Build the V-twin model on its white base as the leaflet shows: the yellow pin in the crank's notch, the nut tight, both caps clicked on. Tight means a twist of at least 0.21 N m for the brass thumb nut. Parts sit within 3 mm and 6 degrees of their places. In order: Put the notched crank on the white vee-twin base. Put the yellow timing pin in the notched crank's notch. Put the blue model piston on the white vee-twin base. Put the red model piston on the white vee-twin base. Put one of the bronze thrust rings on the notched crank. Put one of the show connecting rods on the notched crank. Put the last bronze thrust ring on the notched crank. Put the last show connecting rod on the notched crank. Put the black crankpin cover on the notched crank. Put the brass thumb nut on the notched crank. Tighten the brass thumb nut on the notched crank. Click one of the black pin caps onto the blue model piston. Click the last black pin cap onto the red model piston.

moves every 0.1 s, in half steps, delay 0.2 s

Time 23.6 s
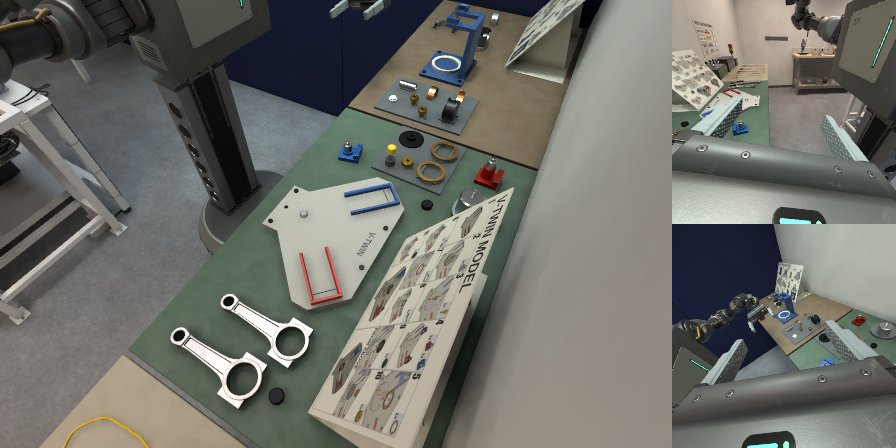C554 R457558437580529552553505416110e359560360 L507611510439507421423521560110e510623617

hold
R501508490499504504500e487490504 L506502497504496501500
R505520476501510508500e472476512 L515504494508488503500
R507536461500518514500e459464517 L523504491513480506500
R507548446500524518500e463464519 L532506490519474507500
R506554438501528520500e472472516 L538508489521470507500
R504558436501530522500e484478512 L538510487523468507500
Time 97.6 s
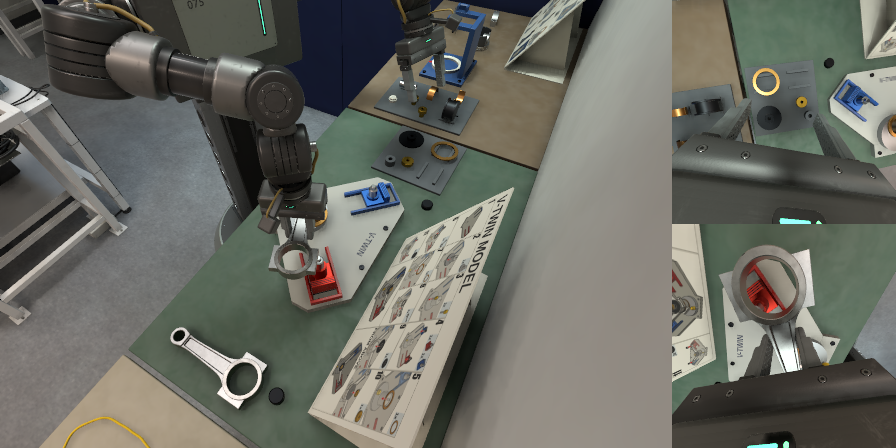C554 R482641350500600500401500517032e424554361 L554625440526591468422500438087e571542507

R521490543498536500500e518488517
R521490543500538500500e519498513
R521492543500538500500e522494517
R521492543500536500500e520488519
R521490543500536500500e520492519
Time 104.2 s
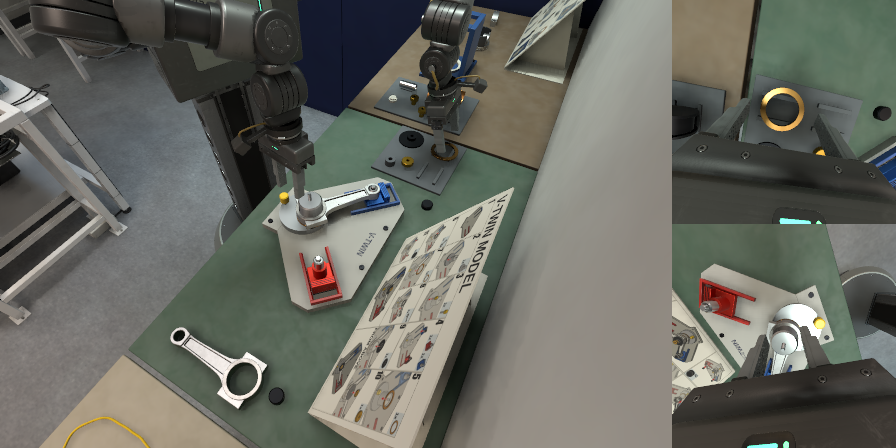C554 R473637373497599486424507565044e424541367 L574659435528595484449500414090e577565495

R431486471491462505500
R432486469491462505500
R433488471491464505500e437476490
R433486473489464505500
R433486473489462505500 L500500500
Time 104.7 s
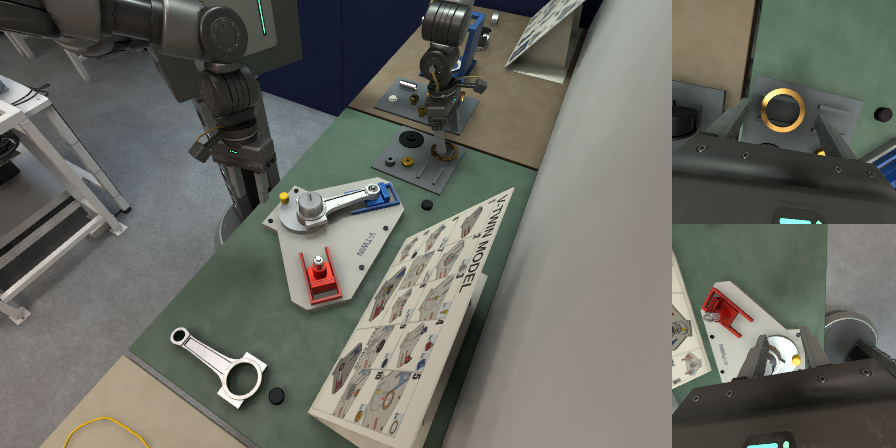C554 R455633365501597477406509534044e408535362 L574659435528595484449500414090e577565495

R433486473492462503500
R433486471492462503500
R433486471489462505500
R433486473489462505500
R433486473491464505500e403504499
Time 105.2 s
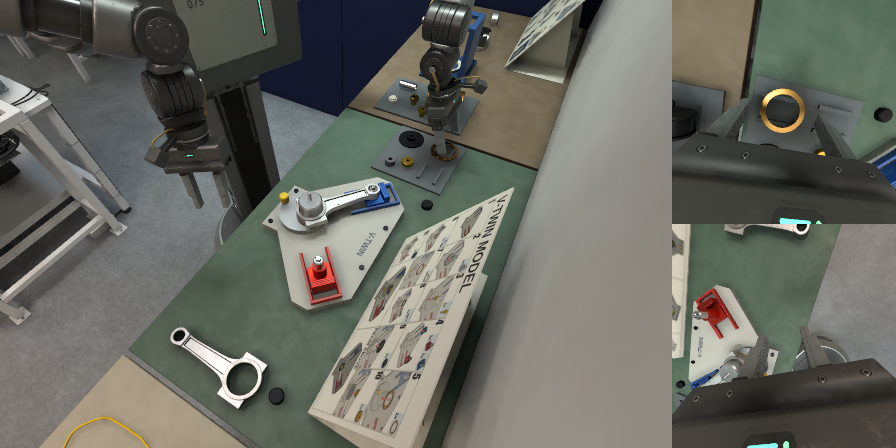C554 R436629356508595469400507495044e383532358 L574659435528595484449500414090e577565495

R433486473491464505500e397508502
R435488473489462505500e395518504
R437488473490464503500e392526508
R448488479492470503500
R461492487496478503500
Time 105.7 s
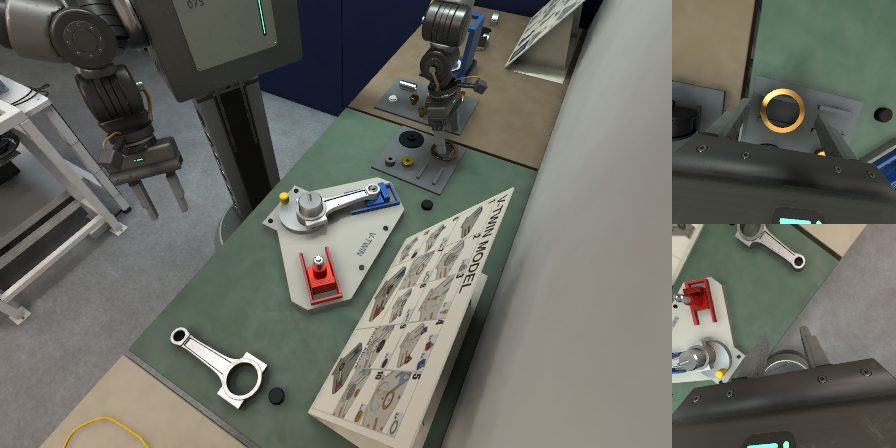C554 R421626350515592465407502464044e361534358 L574659435528595484449500414090e577565495

R481496491498488502500
hold
hold
hold
hold
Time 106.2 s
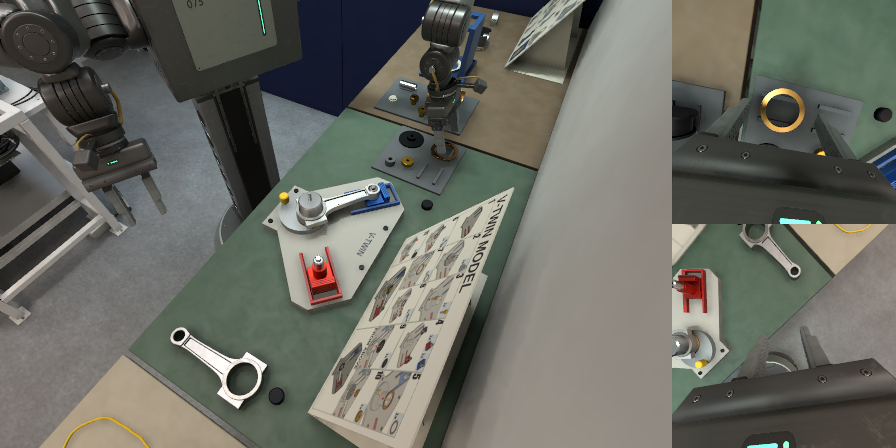C554 R414625347519591464412500452044e346539359 L574659435528595484449500414090e577565495

hold
hold
hold
L500520498
L498538498
L498542498
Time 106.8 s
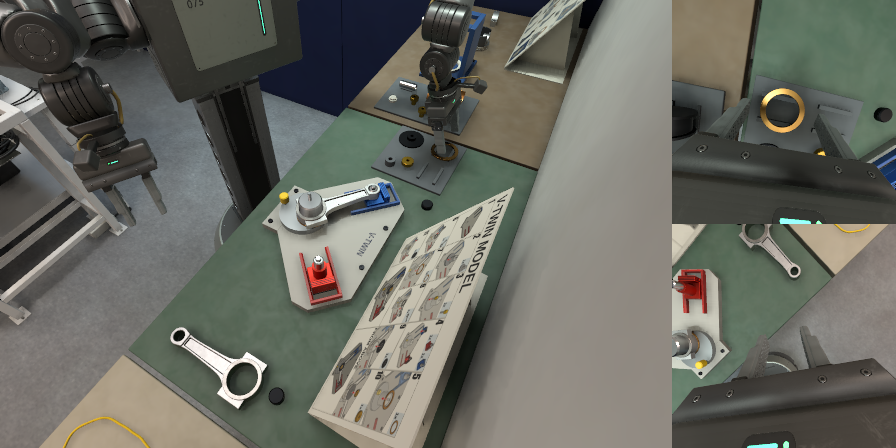C554 R414625347519591464412500452044e346539359 L574659435528595483449500414090e577566495

L500532500
L500518500
hold
hold
L500498500500498500460
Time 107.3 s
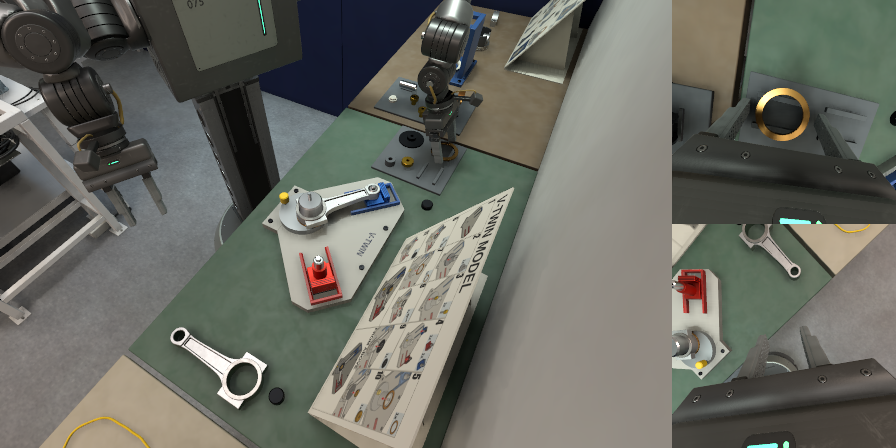C554 R414625347519591464412500452044e346539359 L573668435528595484449500414090e578571493

L500500500500498500460
L500500500500500500460
L500500500500500500460
L500498500500500500490
L500498500500500500490
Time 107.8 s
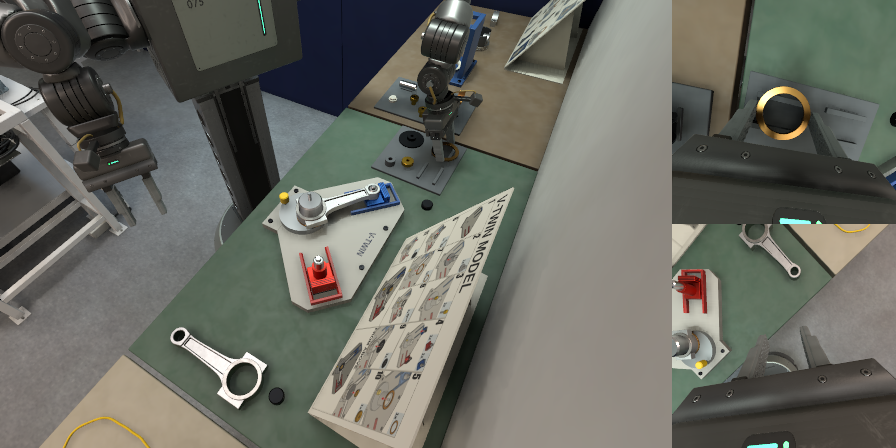C554 R414625347519591464412500452044e346539359 L573667435528595484450500413072e578571493

L500500500500500500490
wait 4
L494476497500502500500
L483454490500506500500
L455452472500516500500
L429462456500524500500e481468447
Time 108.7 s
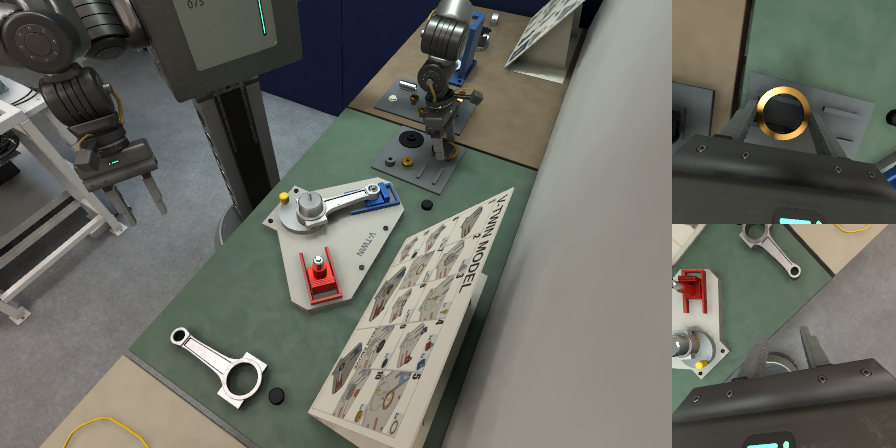C554 R414625347519591464412500452044e346539359 L573664434528595483449500414072e577570493

R498500500 L415470444500528500500e475466432
L409472440500530500500
L409474442500530500500
L409476444500530500500
L409476444500532500500
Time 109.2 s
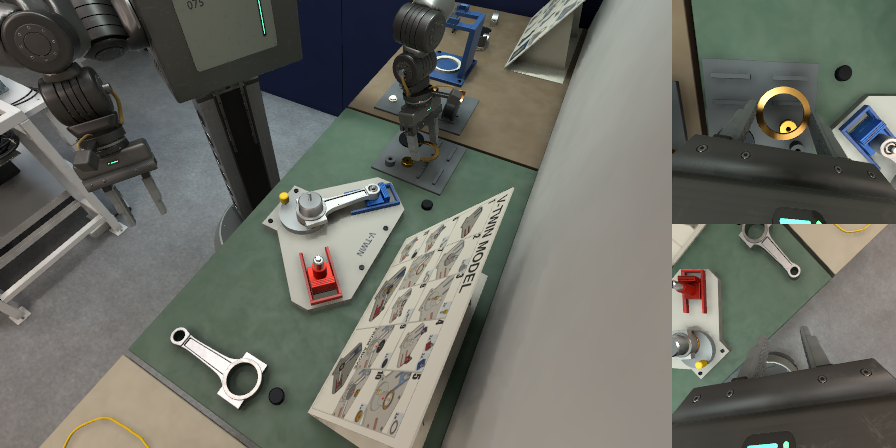C554 R414625347519591464412500452044e346539360 L551655419523595477429500430072e571561476

L409476444500530502500e455474431
L407474441500530502500e450476433
L409474442500530500500e452480437
L409474444500532500500e448484439
L409474444500532500500e445482442
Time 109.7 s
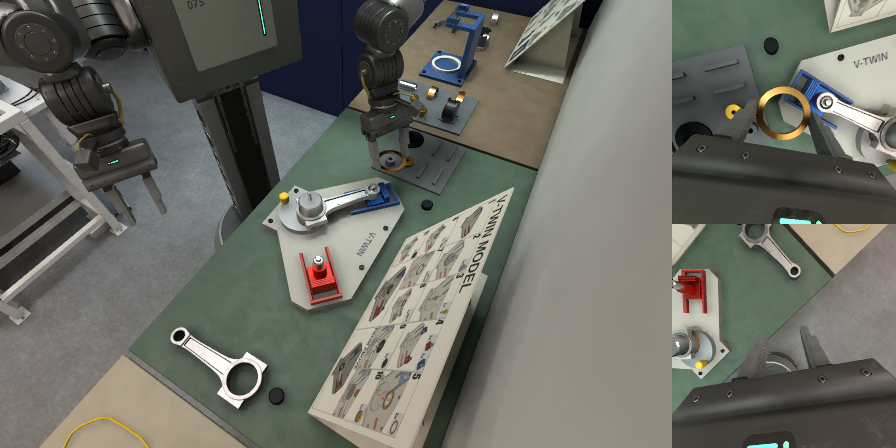C554 R414625347519591464412500452044e346539359 L529649405516595472414500450072e561556460

L409476444500530500500e443486444
L409476444500530502500e442486450
L409474444500530502500
L408474446498530500500
L410476446498530500500
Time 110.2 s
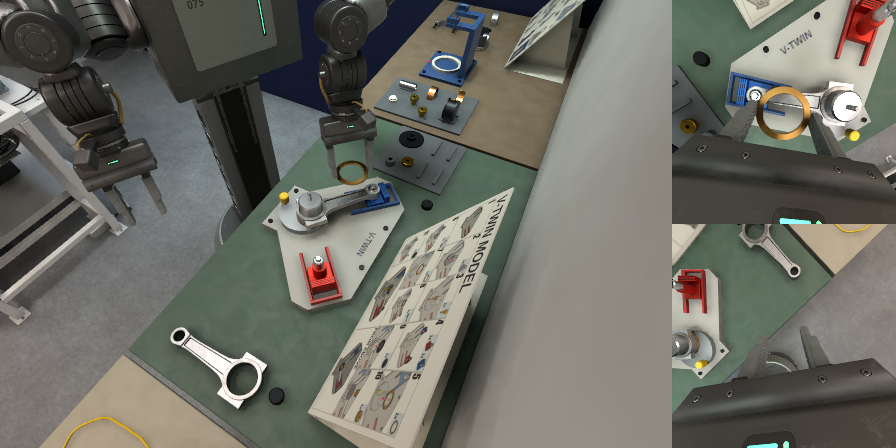C554 R414625347519591464412500452044e346539360 L505643390508595469403500476072e547552445

L416482449500528500500
L439502462500520500500
L464522479498512502500
L489520492
L498508500
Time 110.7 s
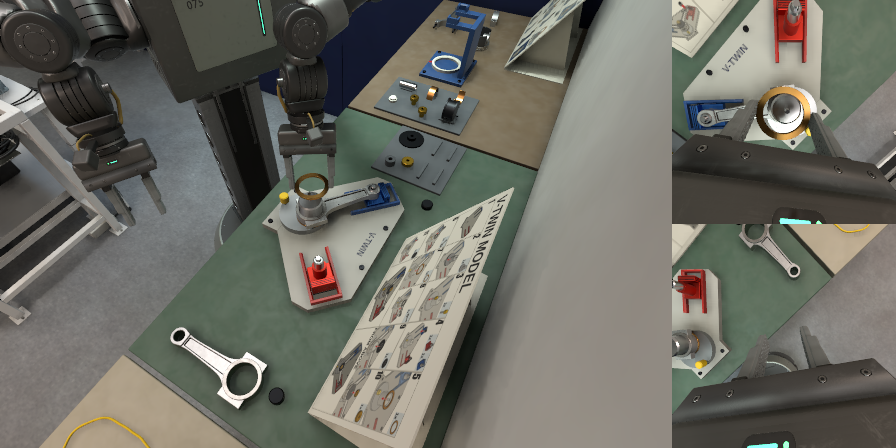C554 R413625347519591464412500452044e346539360 L485641377500595468400500499072e531552432

L502500502500500500500
hold
hold
hold
hold
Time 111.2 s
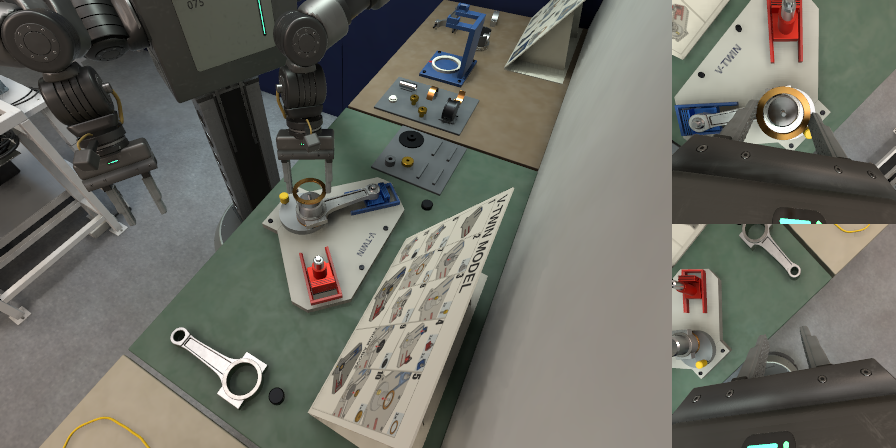C554 R414624347519591464412500452044e346539360 L484642377500595468400500500072e531553432

hold
hold
hold
L497512504
R500500500 L497528506
L499538506
